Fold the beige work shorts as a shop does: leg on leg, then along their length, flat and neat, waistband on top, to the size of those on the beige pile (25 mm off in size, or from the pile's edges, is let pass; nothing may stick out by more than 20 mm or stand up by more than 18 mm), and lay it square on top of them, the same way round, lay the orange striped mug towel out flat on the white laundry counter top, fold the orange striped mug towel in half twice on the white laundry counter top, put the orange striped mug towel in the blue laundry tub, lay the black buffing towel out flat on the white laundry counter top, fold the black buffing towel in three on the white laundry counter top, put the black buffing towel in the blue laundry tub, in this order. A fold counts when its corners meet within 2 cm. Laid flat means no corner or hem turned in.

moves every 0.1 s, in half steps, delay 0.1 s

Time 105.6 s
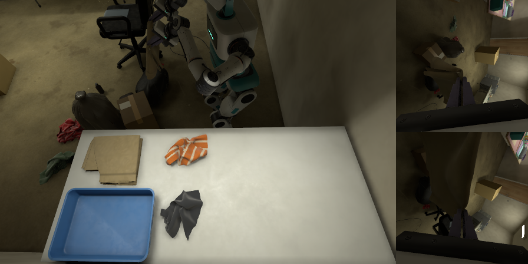C562 R419681537427560534435424495006e467625588 L423681484427560533435424497006e500662396

hold
hold
hold
hold
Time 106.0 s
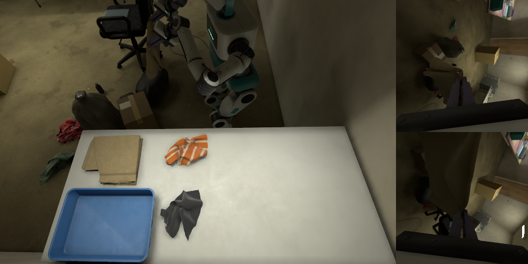C562 R419681537427560534435424495006e467625588 L423681484427560533435424497006e500662396

hold
hold
hold
hold
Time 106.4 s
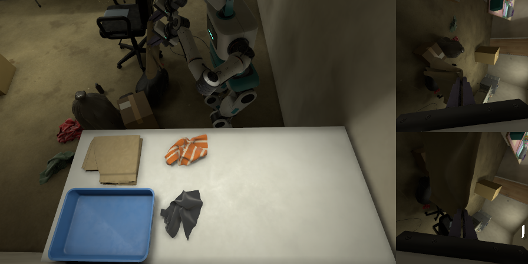C562 R419681537427560534435424495006e467625588 L423681484427560533435424497006e500662396

hold
B501500500
B508500500
B519500500
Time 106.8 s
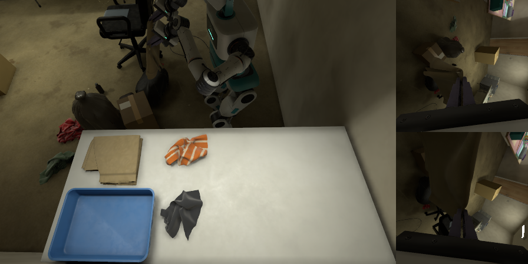C562 R419681537427560534435424495006e467625588 L422681484427560532436424497006e500662396

B530500500
B541500500
B550500500
B556500499
